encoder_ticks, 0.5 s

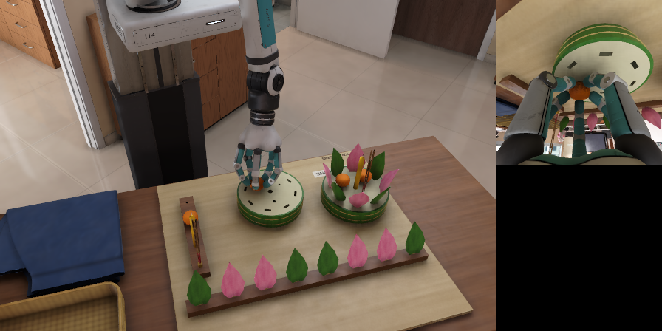R joints -20 48 121 -94 19 112, 513 79 82, 29 -23 -93, 96 4 29, 33, tips 0 -23 146, 23 -7 147, 14 21 147, -15 21 147, -23 -7 147. Torso joints 871. Base. Camera 1191 -288 818, -67 34 -67, 46 89 -1
1824,2592,3428,981,2259,3318,33,0,-23,146,23,-7,147,14,21,147,-15,21,147,-23,-7,147,871,0,0,2048

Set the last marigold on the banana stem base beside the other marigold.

1812,2520,3472,1085,2264,3229,59,0,-38,146,35,-11,146,22,30,146,-22,31,146,-35,-11,147,871,0,0,2048
